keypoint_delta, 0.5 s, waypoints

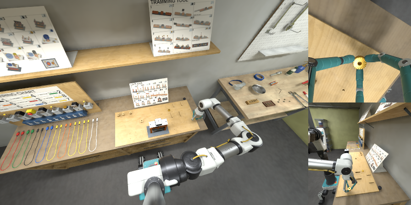R 424 1026 453, 1 100 0, 18 0 -98, 22, tips 0 -18 198, 15 9 198, -15 9 198. Base. Camera 1077, -1 84 54, 100 1 0

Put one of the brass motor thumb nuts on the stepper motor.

R426439478487500475514500524t500510497i484490494m516491494 B500499500
